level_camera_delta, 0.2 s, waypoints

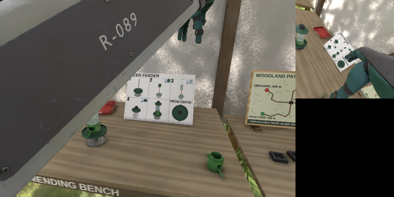R 126 17 544, 0 100 0, -21 0 98, 93, tips 15 -10 122, 24 103 119, 6 105 123, -9 31 78, -19 32 71. Base. Camera 507, 0 36 93, 100 1 0

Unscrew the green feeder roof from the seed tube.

R500500500t500500500i500500500m499500500r500500500l501500500 B534547501
